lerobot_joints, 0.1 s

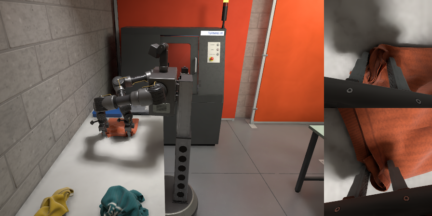R joints 83 -14 -126 104 -70 -8 26, 331 -42 19, 1 -24 -97, 4 -97 24, 36. L joints 78 0 -111 67 -52 1 -19, 540 -31 19, 1 -25 -97, 4 -97 25, 36. Torso joints 798. Base. Camera -81 1531 934, 8 -92 -39, -100 -9 1
{"right_j1.pos": 83.2, "right_j2.pos": -13.9, "right_j3.pos": -126.3, "right_j4.pos": 104.2, "right_j5.pos": -70.2, "right_j6.pos": -8.4, "right_j7.pos": 26.5, "right_grip.pos": 33, "left_j1.pos": 77.7, "left_j2.pos": -0.4, "left_j3.pos": -111.4, "left_j4.pos": 67.3, "left_j5.pos": -52.0, "left_j6.pos": 1.2, "left_j7.pos": -18.6, "left_grip.pos": 33, "t1.pos": 798.4, "forward.pos": 0.0, "left.pos": 0.0, "turn_left.pos": 0.0}

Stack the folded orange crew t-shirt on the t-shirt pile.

{"right_j1.pos": 83.0, "right_j2.pos": -15.3, "right_j3.pos": -126.9, "right_j4.pos": 102.6, "right_j5.pos": -71.5, "right_j6.pos": -6.8, "right_j7.pos": 26.3, "right_grip.pos": 25, "left_j1.pos": 77.0, "left_j2.pos": 0.8, "left_j3.pos": -110.9, "left_j4.pos": 67.9, "left_j5.pos": -49.7, "left_j6.pos": 0.9, "left_j7.pos": -19.5, "left_grip.pos": 25, "t1.pos": 798.1, "forward.pos": 0.0, "left.pos": 0.0, "turn_left.pos": 0.0}
